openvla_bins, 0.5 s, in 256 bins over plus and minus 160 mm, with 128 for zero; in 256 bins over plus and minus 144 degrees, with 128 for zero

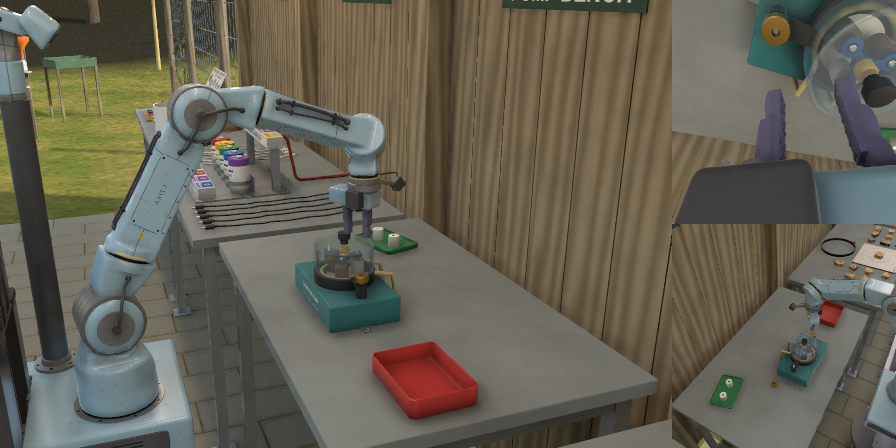R 58 15 1418, 2 95 32, -78 -19 60, 36. Base. Camera 671, -1 -95 -32

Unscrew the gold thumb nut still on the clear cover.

132 191 129 128 138 131 128 128 128 128
